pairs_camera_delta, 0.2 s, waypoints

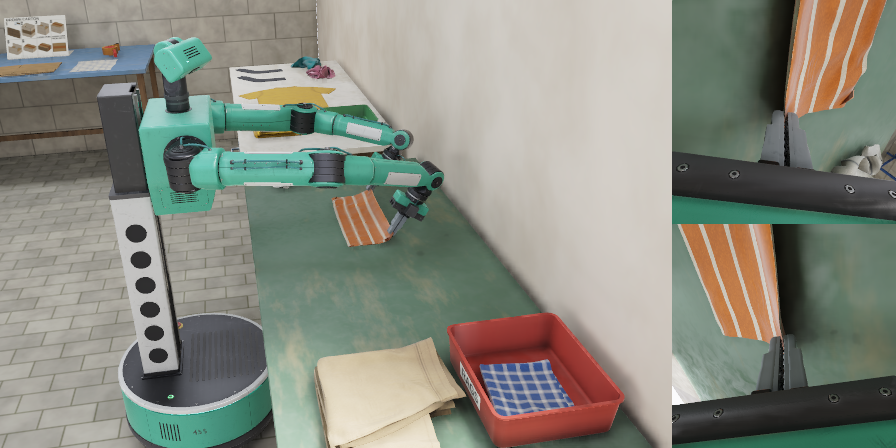R 178 20 2034, -51 80 31, 85 41 34, 2. L 126 -132 2343, -52 80 31, -84 -42 -34, 2. Base. Camera 968, -3 -89 -45

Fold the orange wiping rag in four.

R: position x=+18 y=+13 z=+9 rotation rx=-0.5 ry=-0.3 rz=+0.5 grip=-2 | L: position x=+20 y=+13 z=+9 rotation rx=+0.2 ry=+0.1 rz=+0.0 grip=-2 | base forward=+0 left=+1 turn_left=+0.0
